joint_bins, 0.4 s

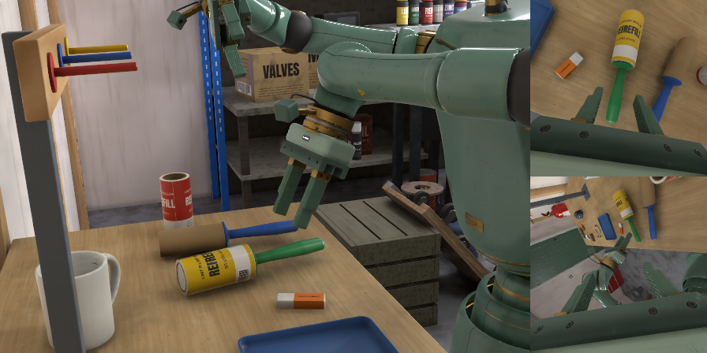R joints 117 31 -73 74 -75 91 -154, 593 -50 1113, -5 80 -60, -11 -60 -79, 76. L joints 117 43 -97 115 -140 100 -125, 576 181 904, 44 7 -90, 21 -98 3, 50. Torso joints 180. Camera 800 971 1207, -22 -93 -29, -97 25 -5

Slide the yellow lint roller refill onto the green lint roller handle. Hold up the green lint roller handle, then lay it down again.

128 128 128 128 128 128 128 177 138 130 131 143 132 140 132 116 128
